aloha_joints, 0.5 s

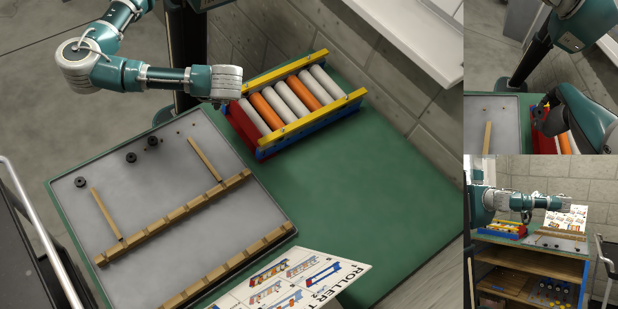R joints 89 54 -86 109 127 -96 -92, 379 -146 141, 0 -1 -100, -87 50 0, 11, tips 15 30 124, 16 67 125, 7 45 63, -10 42 56, -22 41 52. Torso joints 643. Base. Camera 972 -501 1013, -42 30 -86, 50 86 5
[1.548, 0.948, -1.500, 1.903, 2.217, -1.678, -1.605, 0.12, 0.015, 0.030, 0.124, 0.016, 0.067, 0.125, 0.007, 0.045, 0.063, -0.010, 0.042, 0.056, -0.022, 0.041, 0.052, 0.643, 0.000, 0.000, 0.000]

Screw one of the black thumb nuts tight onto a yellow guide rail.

[1.525, 0.630, -1.470, 1.719, 2.170, -1.510, -1.355, 0.00, 0.016, 0.042, 0.121, 0.017, 0.055, 0.122, 0.007, 0.045, 0.063, -0.010, 0.043, 0.056, -0.022, 0.042, 0.051, 0.643, 0.000, 0.000, 0.000]
